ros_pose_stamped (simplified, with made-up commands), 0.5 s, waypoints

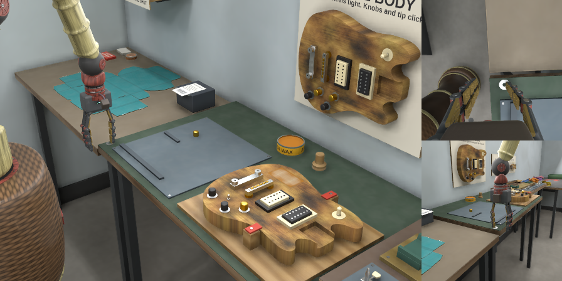R 417 371 841, -2 -1 -100, 99 14 -2, 71. Base. Camera 60 -1233 1695, 38 79 -47, 90 -44 -2
pose: {position: {x: 0.4166, y: 0.3711, z: 0.8415}, orientation: {x: -0.654, y: -0.757, z: 0.011, w: 0.006}}
gripper: {position: 0.0706}
base: {forward: 0.0000, left: 0.0000, turn_left: 0.000}

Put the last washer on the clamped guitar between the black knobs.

pose: {position: {x: 0.3996, y: 0.3683, z: 0.8395}, orientation: {x: -0.654, y: -0.756, z: 0.017, w: 0.009}}
gripper: {position: 0.0691}
base: {forward: -0.0002, left: 0.0000, turn_left: 0.000}
